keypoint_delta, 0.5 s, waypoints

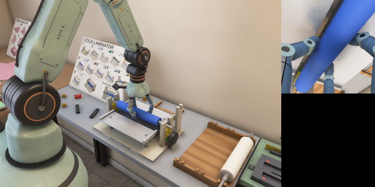R -13 548 808, 0 100 -1, 63 1 78, 51, tips 0 -23 149, 32 21 146, -33 21 147. Base. Camera 644, 0 49 87, 100 0 0

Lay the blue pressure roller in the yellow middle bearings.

R500507500513499517487499484t500509494i501495498m499495498 B500500500
